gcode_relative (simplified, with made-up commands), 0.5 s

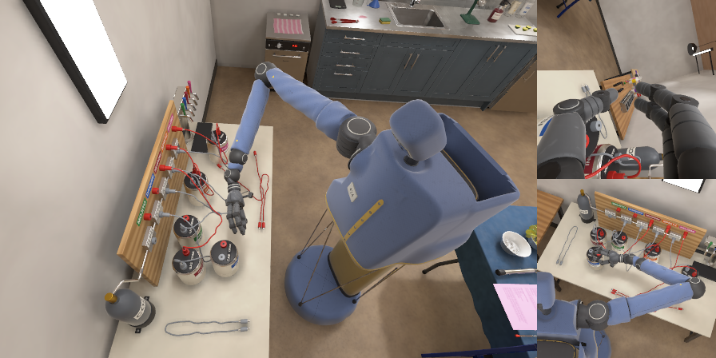R 564 -148 345, 9 98 -16, 42 10 90, 27, tips 0 -25 177, 15 24 178, -15 24 178. Base. Camera 657 349 1460, -21 -53 -82, -95 29 6

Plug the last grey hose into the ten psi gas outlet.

G91 G1 X-5.6 Y86.6 Z-11.3 A-17.9 B-16.0 C30.1 S27.4
